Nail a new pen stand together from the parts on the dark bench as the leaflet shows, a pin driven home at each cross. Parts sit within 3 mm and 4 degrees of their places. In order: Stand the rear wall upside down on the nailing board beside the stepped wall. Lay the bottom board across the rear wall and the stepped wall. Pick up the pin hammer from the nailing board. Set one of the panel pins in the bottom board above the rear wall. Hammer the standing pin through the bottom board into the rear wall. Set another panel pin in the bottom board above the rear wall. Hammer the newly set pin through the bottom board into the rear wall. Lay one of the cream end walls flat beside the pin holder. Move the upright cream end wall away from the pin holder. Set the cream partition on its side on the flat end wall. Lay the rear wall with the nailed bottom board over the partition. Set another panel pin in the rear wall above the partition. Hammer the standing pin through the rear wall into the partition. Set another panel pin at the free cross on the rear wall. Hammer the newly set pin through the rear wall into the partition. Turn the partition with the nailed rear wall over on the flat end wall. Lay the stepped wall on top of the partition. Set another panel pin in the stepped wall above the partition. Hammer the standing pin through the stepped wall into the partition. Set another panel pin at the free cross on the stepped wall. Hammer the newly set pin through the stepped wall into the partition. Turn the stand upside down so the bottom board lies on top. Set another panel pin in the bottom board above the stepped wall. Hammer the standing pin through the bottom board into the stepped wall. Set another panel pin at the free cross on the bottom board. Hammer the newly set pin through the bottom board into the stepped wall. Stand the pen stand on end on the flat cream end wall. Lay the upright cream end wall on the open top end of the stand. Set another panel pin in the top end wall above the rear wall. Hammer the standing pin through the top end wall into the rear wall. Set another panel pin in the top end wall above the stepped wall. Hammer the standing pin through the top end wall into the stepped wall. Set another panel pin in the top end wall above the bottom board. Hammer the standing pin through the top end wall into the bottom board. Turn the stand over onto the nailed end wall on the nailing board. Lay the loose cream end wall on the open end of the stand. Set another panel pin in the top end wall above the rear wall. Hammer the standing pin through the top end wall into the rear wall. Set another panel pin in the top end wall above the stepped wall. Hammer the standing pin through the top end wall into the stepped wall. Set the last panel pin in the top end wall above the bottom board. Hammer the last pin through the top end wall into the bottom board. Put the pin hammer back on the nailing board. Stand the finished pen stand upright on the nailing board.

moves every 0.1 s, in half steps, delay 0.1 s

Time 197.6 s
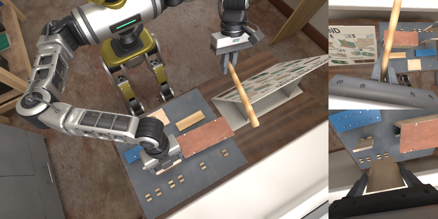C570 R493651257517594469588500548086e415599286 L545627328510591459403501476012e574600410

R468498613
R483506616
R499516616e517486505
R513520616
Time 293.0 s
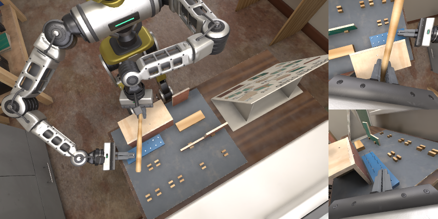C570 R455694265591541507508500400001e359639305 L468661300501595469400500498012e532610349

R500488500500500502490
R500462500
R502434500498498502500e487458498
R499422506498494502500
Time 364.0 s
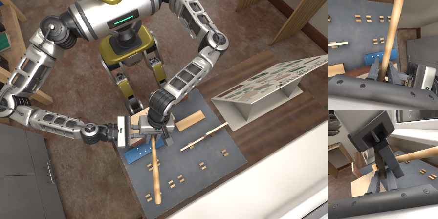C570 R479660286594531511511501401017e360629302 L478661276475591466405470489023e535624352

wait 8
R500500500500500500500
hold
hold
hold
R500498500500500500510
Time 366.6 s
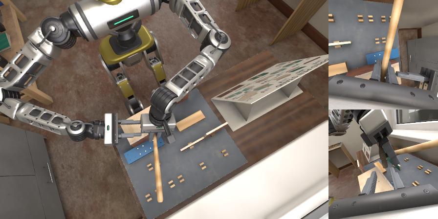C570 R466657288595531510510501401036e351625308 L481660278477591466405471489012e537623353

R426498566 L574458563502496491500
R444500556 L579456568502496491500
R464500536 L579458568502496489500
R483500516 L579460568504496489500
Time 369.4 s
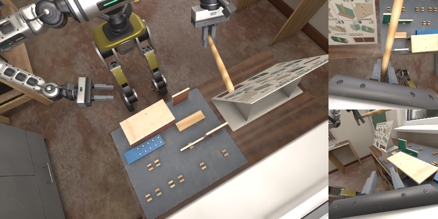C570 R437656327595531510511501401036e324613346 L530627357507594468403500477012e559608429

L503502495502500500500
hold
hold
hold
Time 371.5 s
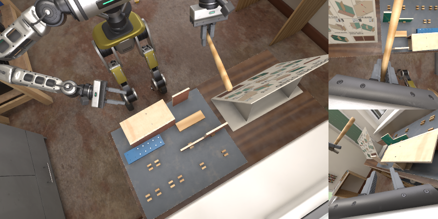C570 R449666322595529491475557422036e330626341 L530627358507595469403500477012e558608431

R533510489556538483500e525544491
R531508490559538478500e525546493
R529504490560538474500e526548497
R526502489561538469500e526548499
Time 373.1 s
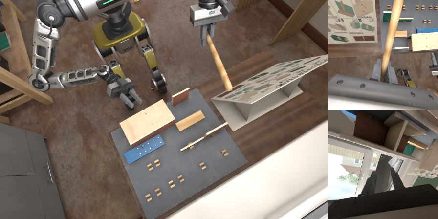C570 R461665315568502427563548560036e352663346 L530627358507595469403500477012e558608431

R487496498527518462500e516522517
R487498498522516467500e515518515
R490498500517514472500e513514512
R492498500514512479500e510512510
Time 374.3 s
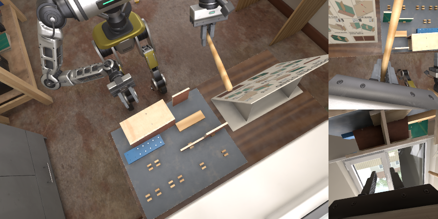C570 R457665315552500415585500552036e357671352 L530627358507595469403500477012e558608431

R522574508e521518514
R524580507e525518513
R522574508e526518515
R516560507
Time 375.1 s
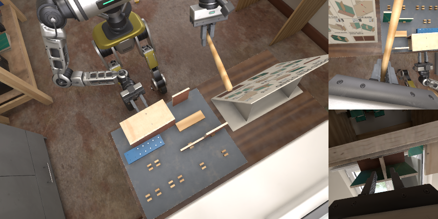C570 R464689317552500415585500552036e364677358 L530627358507595469403500477012e558608431

hold
R509500484
R518500468500502500500
R524498456
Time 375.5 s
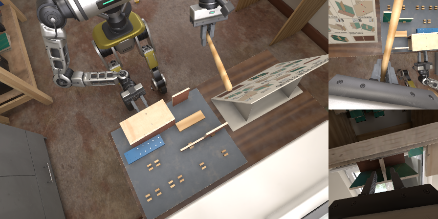C570 R465689315552500415585500552036e365677358 L530627358507595469403500477012e558608431

R525500454
R526500456
R523500461e526496478
R520500465
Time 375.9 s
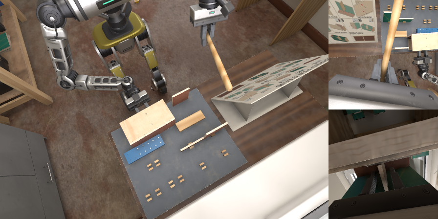C570 R470689305551500414586500551036e370677354 L530627358507595469403500477012e558608431

R517500472
R509500484
R503498495
hold
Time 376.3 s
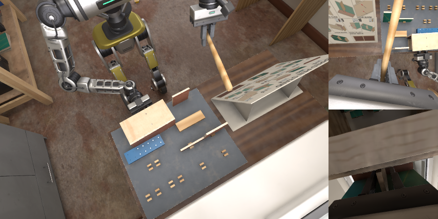C570 R473689301551500414586500551036e374676351 L530627358507595469403500477012e558608431

R500500502500502500464
hold
hold
hold
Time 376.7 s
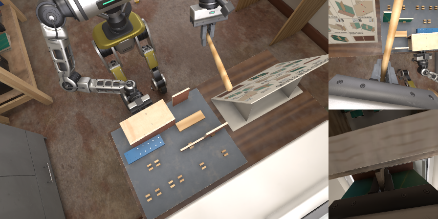C570 R473689301551500414586500551007e375676352 L530627358507595469403500477012e558608431

R500500500
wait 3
R500474500
R500446500
R500412498e492486479
R500396498496500503500e496482472
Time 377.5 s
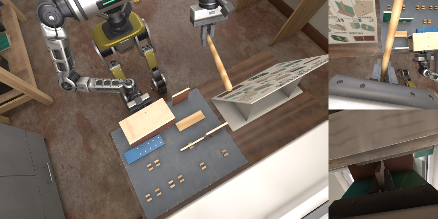C570 R473684301551501414586500551007e374676351 L530627358507595469403500477012e558608431

R500400500489500517500e501478467
R500422500482500530500
R500456500474500544500
R500484500468500553500
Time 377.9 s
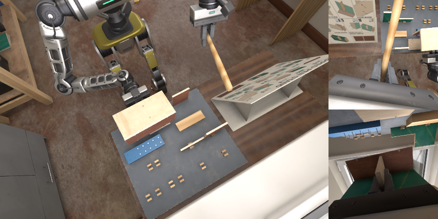C570 R473665301551501414585514550007e374671345 L530627358507595469403500477012e558608431

R500496500467500558500e503480473
R500498500469500557500
R500498500468500555500
R500500500466500556500e505480476
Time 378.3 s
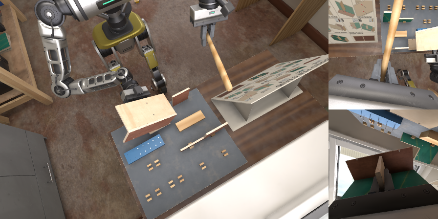C570 R473662301550502414570557543007e374667339 L530627358507595469403500477012e558608431

R500500500467500558500
R500500500469500557500
R500500500468500555500
R500498500466500556500e508478478
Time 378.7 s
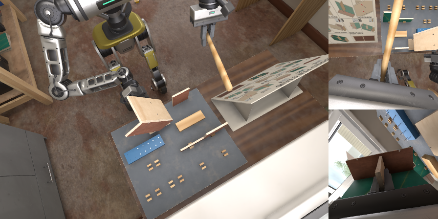C570 R473663301549503413538589525007e376663334 L530627358507595469403500477012e558608431

R500498500469500557500
R500498500469500557500
R500498500468500555500
R498500500466500556500e511478482
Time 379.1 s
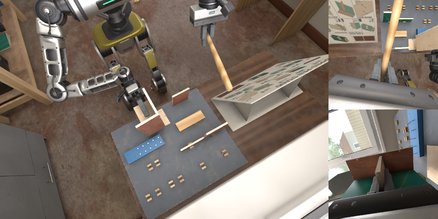C570 R473663301548504413497600503007e377659330 L530627358507595469403500477012e558608431

R500500502466500556500
R500498500469500557500
R500498502469500557500
R498498502468498555500
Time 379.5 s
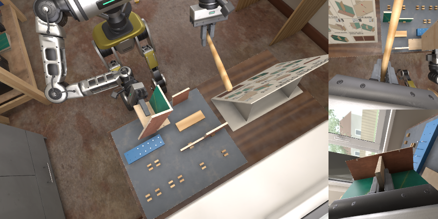C570 R473663301547503412456588480007e379655326 L530627358507595469403500477012e558608430

R498500502466498556500e509474482
R498500502466498556500
R498500502466498556500
R498500502468498555500
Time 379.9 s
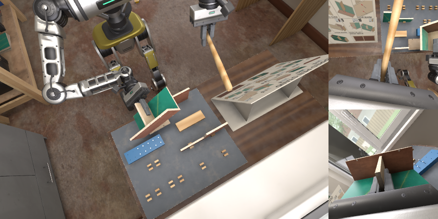C570 R473663301547502412426555462007e381650323 L530627358507595469403500477012e558608430

R498506502468498555500
R500518502468498553500e512480489
R500554500477498537500e515500501
R500584500487498519500e515524513
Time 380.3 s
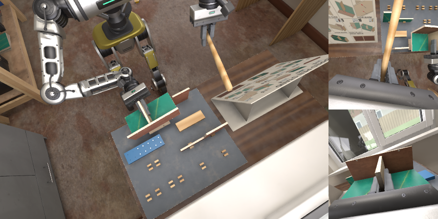C570 R473665302548500412413511452007e383646321 L530627358507595469403500477012e558608430

R498584502495500507500
R498558502500500502500
R500530502
hold
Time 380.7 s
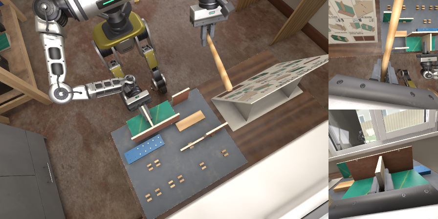C570 R473681302548500413413500452007e386651324 L530627358507595469403500477012e558608431

hold
hold
R498498498
R498500498
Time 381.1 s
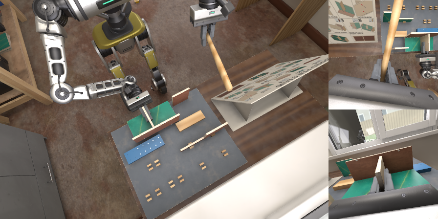C570 R473682302549501413413500451007e386651324 L530627358507595469403500477012e558608431

R498512500
R498524500
R498524500
R500516500
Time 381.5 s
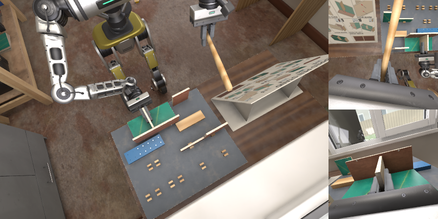C570 R472685302548501413412500452007e386653325 L530627358507595469403500477012e558608431

R500508502
hold
hold
R500500500500500500524
hold
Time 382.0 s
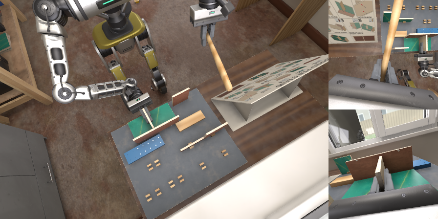C570 R472687302548500413413500452007e386654326 L530627358507595469403500477012e558608431

hold
hold
hold
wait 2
R491500514
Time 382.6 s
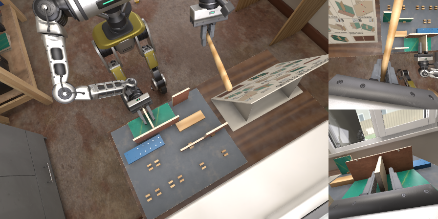C570 R472687302548500413413500452031e386654326 L530627358507595469403500477012e558608431

R479500537
R467500558
R459496571e484514509
R465470560e486500501
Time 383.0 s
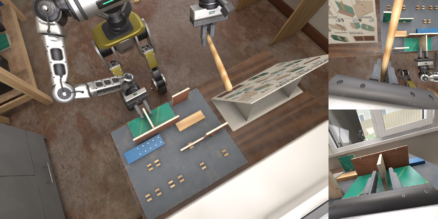C570 R467687311549501413413500451031e384655327 L530627358507595469403500477012e558608431

R480430535500500500505e487482488
R497400505e491464477
R509388486e496456472
R517388472e500450471
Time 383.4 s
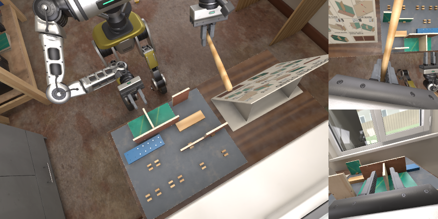C570 R464671316549501413413500451036e381652325 L530627358507595469403500477012e558608431

R520392465e503448473
R518410466e502452477
R515432473
R509460484
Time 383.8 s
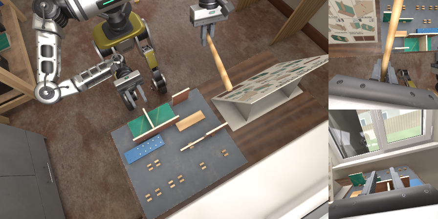C570 R468650310548501413413500452036e381642319 L530627358507595469403500477012e558608431

R503484495
hold
R500500500
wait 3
R502500500
hold
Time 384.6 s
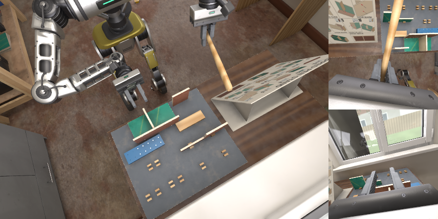C570 R469647308549501413413500451036e381639318 L530627358507595469403500477012e558608431

hold
R500500498
R500500500
R504498501500498498500
R513494503499494496500
R523488503497492495500
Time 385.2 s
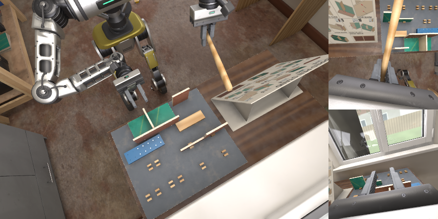C570 R469647308549500413413501451036e382639318 L530627358507595469403500477012e558608431

R534484505496488493500
R540480508494482491500
R547476511494478489500
R554472516494476489500
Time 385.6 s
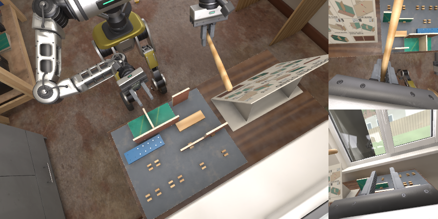C570 R476644309557495418418504443036e384638317 L530627358507595469403500477012e558608431

R563466520492472489500
R566464525490468490500
R570462531490464490500e516494499
R573462538488462490500
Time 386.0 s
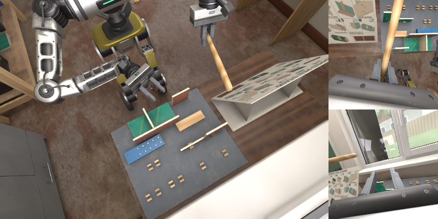C570 R489637313571486431431506428036e387636317 L530627358507595469403500477012e558608431

R572462545488460492500
R572464553487456495500
R571468557485454499500e522488498
R568474562484452503500
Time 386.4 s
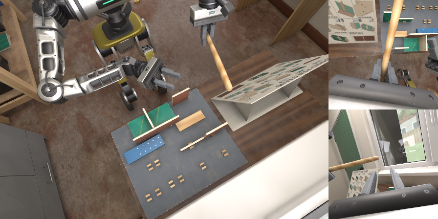C570 R505629323587476456455502411036e392633316 L530627358507595469403500477012e558608431

R562480565483452506500
R557488568482452510500
R552500567481454516500
R546510564480456522500
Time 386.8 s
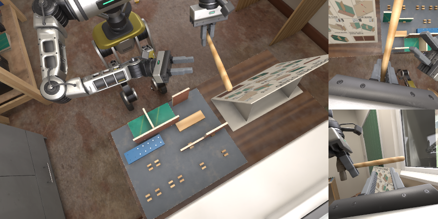C570 R518625336597476491489490401036e398630316 L530627358507595469403500477012e558608431

R538520558479458527500
R528528549480460531500
R520538541479464535500
R514546530477468539500e531474504
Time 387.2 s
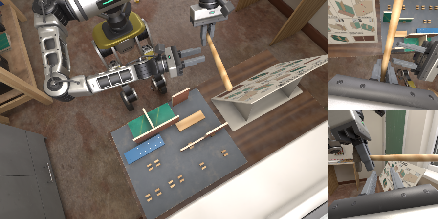C570 R527628349597496524523476406036e404626316 L530627358507595469403500477012e558608431

R508550519478474543500e529474504
R499552504477478546500e530478506
R490554492477484548500e530472506
R484552483477488549500e526474507
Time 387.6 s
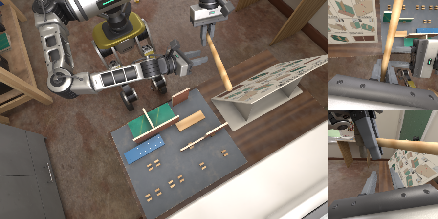C570 R529639353586530541549473417036e410621317 L530627358507595469403500477012e558608431

R476548474478494551500e528478509
R470540465479498549500e528476509
R465534458479502549500e526472509
R462528453479506547500e524474509
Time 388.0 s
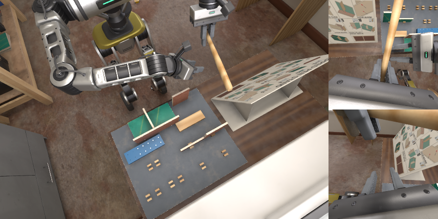C570 R524648348567564538562480424036e416616319 L530627358507595469403500477012e558608431

R460520453479508545500e524476509
R456514454480510543500e522480510
R454506454482512540500e522482510
R454502456483512538500e520484510
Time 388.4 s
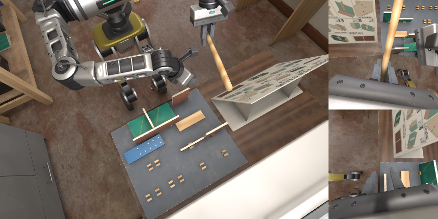C570 R516653337543587524563490423036e420611321 L530627358507595469403500477012e558608431

R457496460485512536500e517484511
R458490464486514531500e516484509
R461488469488514529500e516486509
R466488474489512525500e512488508
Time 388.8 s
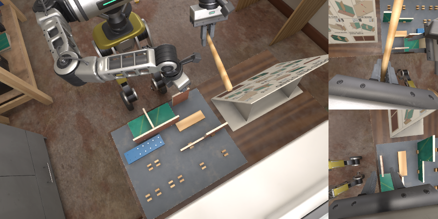C570 R506652329520597510557497418036e424608323 L530627358507595469403500477012e558608430

R471490479490510520500e507488507
R474490483491508518500e509494506
R479490486495508513500
R486492491496506509500
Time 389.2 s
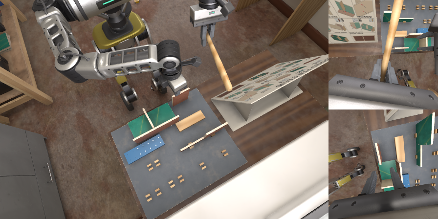C570 R500650324505600502550499414036e426606324 L530627358507595469403500477012e558608431

R491496494
R498498498498500502500
R500500500500500502500
hold
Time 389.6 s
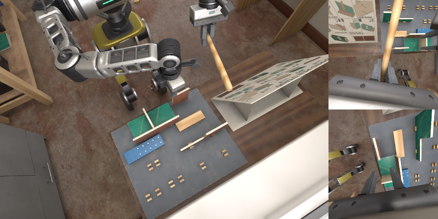C570 R498649322500600500548500412036e426605324 L530627358507595469403500477012e558608431

hold
B503500503
B513500514
R500500500 B529501531
